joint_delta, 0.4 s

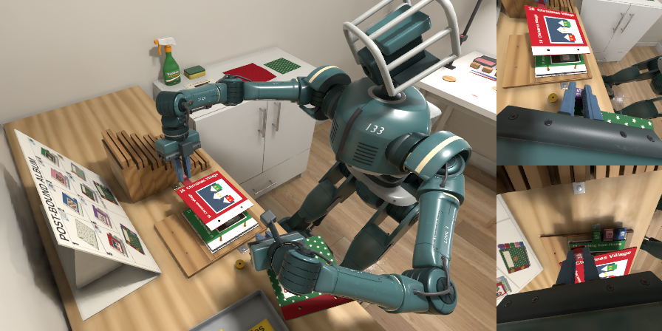R joints 91 27 -68 64 -90 100 114, 587 -162 119, 5 22 -97, -97 -23 -10, 14. L joints 70 38 -48 78 -64 93 -62, 505 128 122, -19 -77 -61, -97 24 0, 14. Torso joints 256. Base. Camera 775 483 749, -39 -63 -67, -86 51 2

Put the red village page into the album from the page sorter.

R443497512482538474556486 L501500499500499501502486 B500500500
